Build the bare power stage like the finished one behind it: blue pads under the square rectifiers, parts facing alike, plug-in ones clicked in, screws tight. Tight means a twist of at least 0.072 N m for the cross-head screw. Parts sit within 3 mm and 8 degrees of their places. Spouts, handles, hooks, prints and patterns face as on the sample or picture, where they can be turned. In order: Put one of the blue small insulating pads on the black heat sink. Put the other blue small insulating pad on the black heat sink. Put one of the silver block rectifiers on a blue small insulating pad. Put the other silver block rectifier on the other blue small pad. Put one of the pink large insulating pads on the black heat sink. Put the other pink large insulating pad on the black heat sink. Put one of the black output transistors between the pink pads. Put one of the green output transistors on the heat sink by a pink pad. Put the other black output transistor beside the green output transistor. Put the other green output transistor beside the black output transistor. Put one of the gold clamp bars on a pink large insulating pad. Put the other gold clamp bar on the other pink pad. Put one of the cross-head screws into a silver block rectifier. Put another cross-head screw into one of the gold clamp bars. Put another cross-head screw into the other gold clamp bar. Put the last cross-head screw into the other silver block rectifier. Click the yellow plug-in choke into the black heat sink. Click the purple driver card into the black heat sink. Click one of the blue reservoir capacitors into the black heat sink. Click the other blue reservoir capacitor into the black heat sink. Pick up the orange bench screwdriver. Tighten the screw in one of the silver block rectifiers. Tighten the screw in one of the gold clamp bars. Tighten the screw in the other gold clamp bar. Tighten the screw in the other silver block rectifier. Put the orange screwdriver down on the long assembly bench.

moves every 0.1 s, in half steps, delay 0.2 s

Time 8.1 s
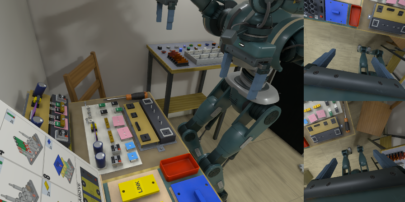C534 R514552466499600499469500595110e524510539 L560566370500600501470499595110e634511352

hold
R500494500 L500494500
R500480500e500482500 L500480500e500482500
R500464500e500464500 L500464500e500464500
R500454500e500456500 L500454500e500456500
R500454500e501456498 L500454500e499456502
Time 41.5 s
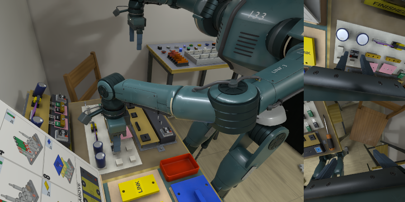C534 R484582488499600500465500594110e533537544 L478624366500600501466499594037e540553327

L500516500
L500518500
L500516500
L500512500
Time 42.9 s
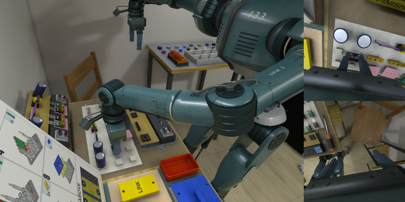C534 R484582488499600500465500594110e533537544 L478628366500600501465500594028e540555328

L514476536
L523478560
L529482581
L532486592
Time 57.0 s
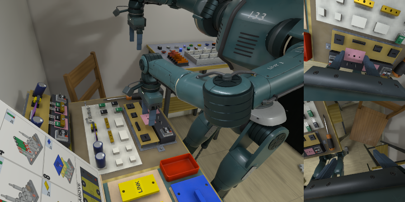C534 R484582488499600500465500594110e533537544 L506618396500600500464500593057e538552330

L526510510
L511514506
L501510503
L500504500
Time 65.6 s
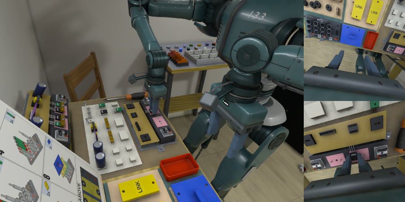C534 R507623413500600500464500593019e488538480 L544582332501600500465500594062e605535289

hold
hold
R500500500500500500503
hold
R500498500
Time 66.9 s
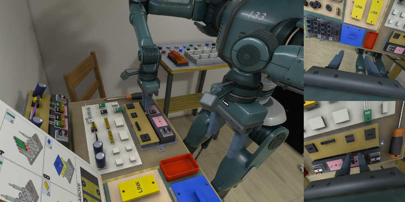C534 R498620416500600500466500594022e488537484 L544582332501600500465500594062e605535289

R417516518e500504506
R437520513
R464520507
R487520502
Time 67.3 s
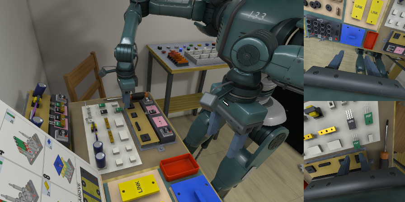C534 R477622420500600499468501595028e489538488 L544582332501600500465500594062e605535289

hold
hold
hold
R500506500500502500500
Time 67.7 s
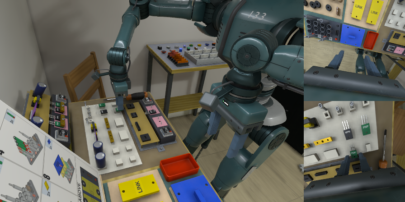C534 R473625421499600499468500595028e489540488 L544582332501600500465500594062e605535289

R500512500
R500516500
R500514500
R500508500
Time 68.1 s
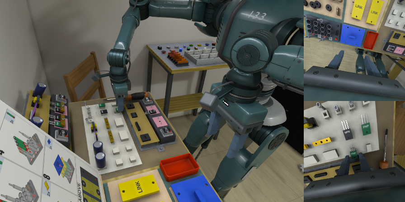C534 R473627421499600499469500595028e489540487 L544582332501600500465500594062e605535289

R500504500
hold
hold
R500500500500500500488
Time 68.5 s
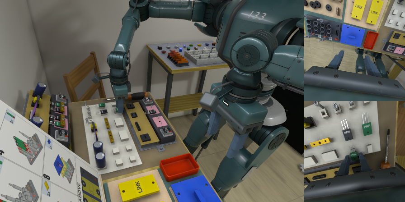C534 R473629421499600499469500595028e489541487 L544582332501600500465500594062e605535289

hold
hold
hold
hold
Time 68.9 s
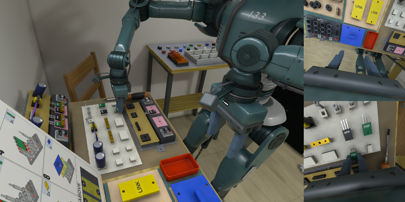C534 R473629421499600499469500595019e489542487 L544582332501600500465500594062e605535289

hold
R505490497
R513480494
R533472481
R555470467500498500500
R573472456
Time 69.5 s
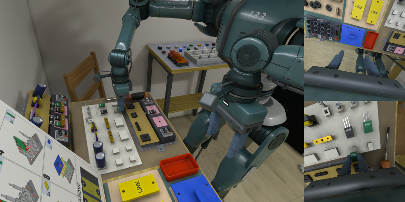C534 R475626420499600499469500595019e489540487 L544582332501600500465500594062e605535289

R583478451503498499500
R583480449
R585480450500498500500e499490445
R583482451e501490437
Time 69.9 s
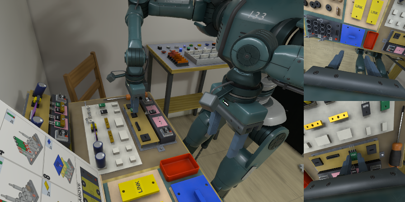C534 R491620410499600500467500594019e488538481 L544582332501600500465500594062e605535289

R582486453500498500500e504494436 Le500502500
R567494461e505498445
R551504470501498498500
R529510482
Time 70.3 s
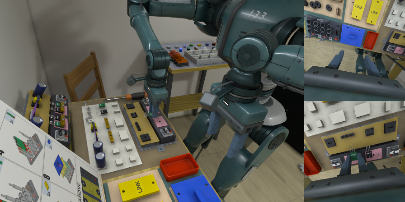C534 R509617399499600500466500594019e488536467 L544583332501600500465500594062e605534289

R511516493498498499500
R501510498
R499504502
hold
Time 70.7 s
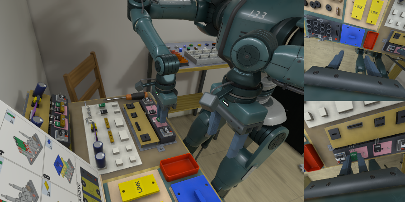C534 R514619395499600500465500594019e489538460 L544583332501600500465500594062e605534289

hold
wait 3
R500506500
R498512499
R501516498
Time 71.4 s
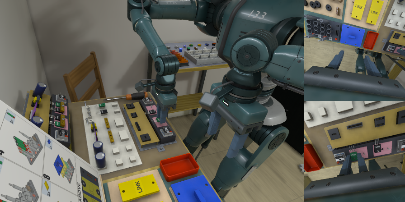C534 R514619396499600499465500594019e489538461 L544582332501600500465500594062e605534289

R503516499
R500516500
R500514500
hold
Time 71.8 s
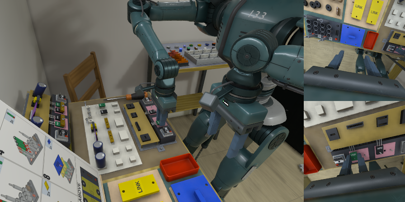C534 R514623395499600500465500594019e489540460 L544582332501600500465500594062e605534289

hold
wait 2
R500500500500500500503
hold
hold
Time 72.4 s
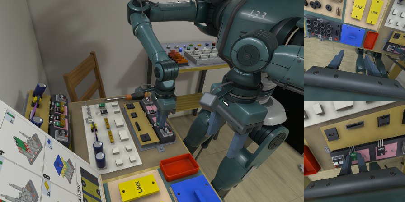C534 R514624395499600500465500594019e489541460 L544582332501600500465500594062e605534289

R500490500
R495480503
R474476509
R453478516
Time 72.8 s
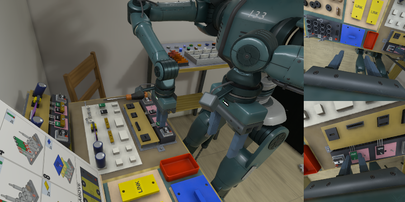C534 R514623396499600500465500594022e489540460 L544582332501600500465500594062e605534289

R429486524
R411494530500500500506
R401500534
R401502534
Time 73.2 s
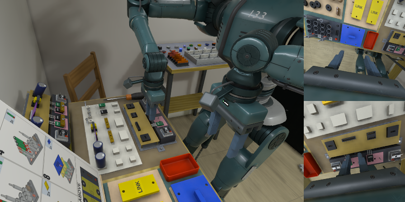C534 R502619400499600499465500594022e488537467 L544582332501600500465500594062e605534289

R403502534
R403502534
R401504534
R404508532
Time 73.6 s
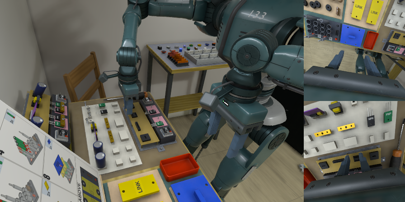C534 R480619408500600500465500594028e488538477 L544582332501600500465500594062e605534289

R419516529
R436524524
R465526512
R489522503
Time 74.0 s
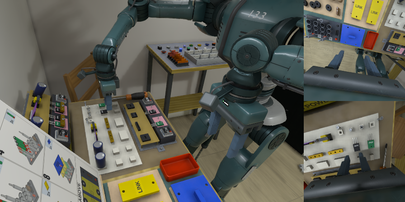C534 R461621415500600500465500594028e488540480 L544582332501600500465500594062e605534289

R498512499
hold
hold
hold
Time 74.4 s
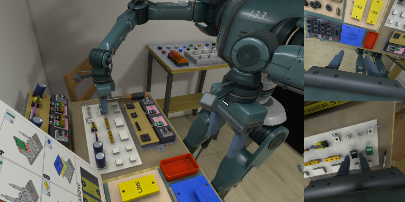C534 R458625416499600500465500594028e488543479 L544582332501600500465500594062e605534289

R500506500
R500512500500502500500
R500516500
R501514498
R501508498
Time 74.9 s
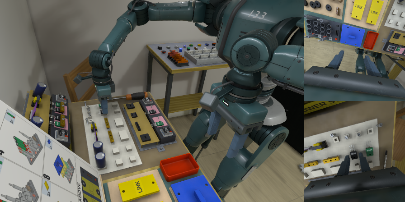C534 R458627416499600500466500594028e488544479 L544582332501600500465500594062e605534289

hold
hold
R500500500500500500488
hold
hold
